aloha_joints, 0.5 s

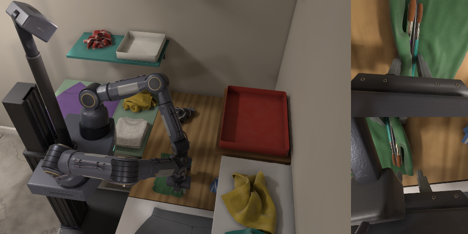R joints 7 68 24 84 -57 42 -38, 533 -60 801, 5 14 -99, 100 -5 4, 33. L joints -2 73 14 82 -54 43 -42, 514 58 765, 0 0 -100, -100 6 0, 31. Torso joints 568. Base. Camera 681 -927 2154, -13 70 -70, 99 16 -2
[-0.034, 1.266, 0.244, 1.425, -0.934, 0.750, -0.725, 0.28, 0.117, 1.193, 0.412, 1.471, -0.990, 0.734, -0.662, 0.30, 0.568, 0.000, 0.000, 0.000]

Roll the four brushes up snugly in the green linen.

[-0.034, 1.266, 0.244, 1.425, -0.934, 0.750, -0.725, 0.28, 0.109, 1.246, 0.386, 1.440, -1.006, 0.708, -0.655, 0.27, 0.568, 0.000, 0.000, 0.000]
